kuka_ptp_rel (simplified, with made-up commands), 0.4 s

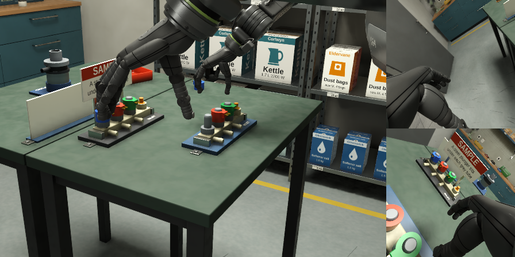R joints 93 76 -117 130 36 -59 80, 444 -290 102, -1 1 -100, 99 -13 -1, 59, tips 12 3 105, 20 75 106, 5 75 105, -8 34 55, -18 33 50. L joints 124 76 -119 116 74 -62 45, 505 332 261, 0 0 -100, -100 0 0, 81, tips 13 10 103, 18 -89 104, 3 -90 105, -11 -90 102, -24 -88 86. Torso joints 789. Base. Camera 410 847 447, 7 -93 -37, -100 -8 2

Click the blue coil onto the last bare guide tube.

R: PTP_REL {A1 1.09, A2 1.21, A3 -1.98, A4 -6.08, A5 0.19, A6 -3.65, A7 9.22}
R: GRIP(58.7)
